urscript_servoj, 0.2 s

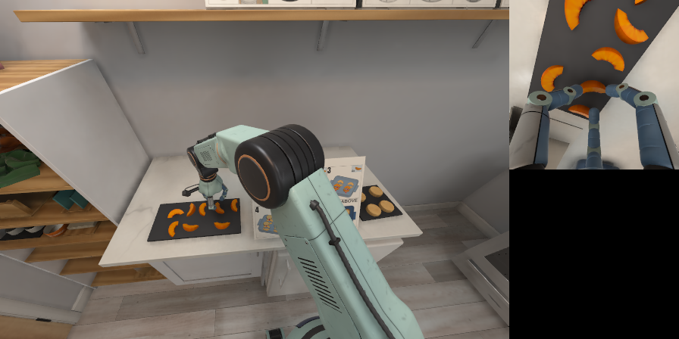R joints -34 40 80 -3 55 37, 487 330 68, 1 1 -100, 100 -3 1, 40, tips 0 -28 146, 24 14 147, -25 14 147. Torso joints 309. Base. Camera 52 203 656, 72 -7 -69, -9 -100 0
servoj([-0.5890, 0.7056, 1.3961, -0.0576, 0.9530, 0.6529])
rq_move(183)
set_thumb([0.000, -0.028, 0.146])
set_index([0.024, 0.014, 0.147])
set_middle([-0.025, 0.014, 0.147])
set_torso([0.309])
set_base([0.000, 0.000, 0.0000])

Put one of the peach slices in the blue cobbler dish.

servoj([-0.5886, 0.7099, 1.4043, -0.0580, 0.9398, 0.6464])
set_index([0.024, 0.015, 0.147])
set_middle([-0.024, 0.014, 0.147])
set_base([0.000, 0.000, 0.0002])
